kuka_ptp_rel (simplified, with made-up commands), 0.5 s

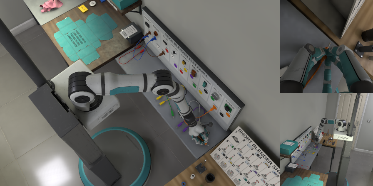R joints 35 92 74 68 -36 88, 468 -455 29, 2 -68 -73, -96 19 -21, 7, tips 0 -10 143, 8 -3 142, 5 8 142, -5 14 144, -12 -9 144. Torso joints 956. Base. Camera -69 -649 1692, 25 38 -89, 75 -66 -7

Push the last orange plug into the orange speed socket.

PTP_REL {A1 1.68, A2 -7.87, A3 10.70, A4 -16.45, A5 1.62, A6 8.32}
GRIP(0.0)
